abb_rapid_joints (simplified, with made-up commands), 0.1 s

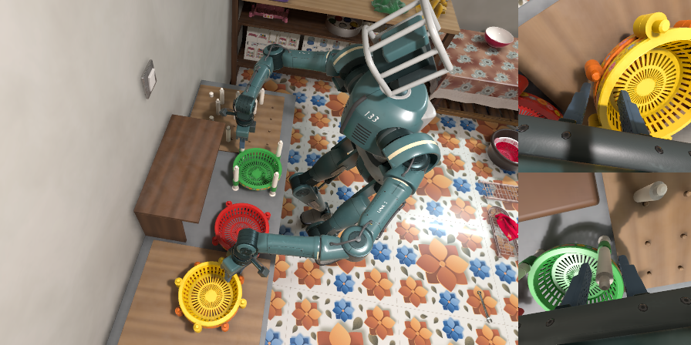R joints 72 40 -78 99 76 -92 79, 469 -171 121, 0 0 -100, -36 -93 0, 40. L joints 75 39 -84 61 -109 73 -41, 620 340 84, 21 11 -97, 88 41 23, 40. Torso joints 342. Base. Camera 714 675 1219, -20 -52 -83, -96 25 8
T_ROB_R: MoveAbsJ [72.1,39.7,-78.4,98.5,76.5,-92.2,78.5], v10, fine, tool0;
T_ROB_R: g_MoveTo 39.7;
T_ROB_L: MoveAbsJ [75.3,39.2,-84.3,61.1,-108.9,72.8,-40.7], v10, fine, tool0;
T_ROB_L: g_MoveTo 39.8;
Set_torso [342.2];
Set_base [0.0,0.0,0.0];

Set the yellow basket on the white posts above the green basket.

T_ROB_R: MoveAbsJ [75.4,40.0,-75.9,99.7,79.7,-96.5,79.2], v200, fine, tool0;
T_ROB_L: MoveAbsJ [75.2,39.3,-84.3,61.2,-108.9,72.8,-40.6], v10, fine, tool0;
T_ROB_L: g_MoveTo 0.0;
Set_base [0.1,0.1,0.0];
